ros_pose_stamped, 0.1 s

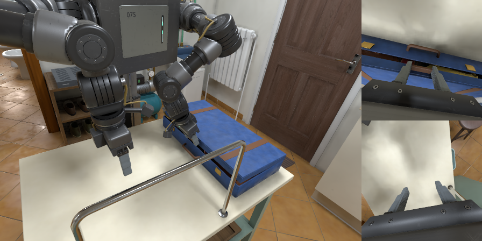R 428 -319 242, 2 11 -99, 98 -21 0, 68. L 375 36 98, 9 44 -89, -98 21 0, 50. Base. Camera 787 -514 624, -55 63 -54, 72 69 7
right_pose: {position: {x: 0.4280, y: -0.3187, z: 0.2415}, orientation: {x: -0.776, y: -0.628, z: -0.043, w: 0.035}}
right_gripper: {position: 0.0680}
left_pose: {position: {x: 0.3749, y: 0.0361, z: 0.0976}, orientation: {x: -0.612, y: 0.756, z: 0.146, w: 0.180}}
left_gripper: {position: 0.0499}
base: {forward: 0.0000, left: 0.0000, turn_left: 0.000}

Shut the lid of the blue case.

right_pose: {position: {x: 0.4281, y: -0.3187, z: 0.2415}, orientation: {x: -0.776, y: -0.628, z: -0.042, w: 0.035}}
left_pose: {position: {x: 0.3750, y: 0.0358, z: 0.0914}, orientation: {x: -0.612, y: 0.756, z: 0.146, w: 0.180}}
left_gripper: {position: 0.0449}
base: {forward: -0.0001, left: 0.0000, turn_left: 0.000}
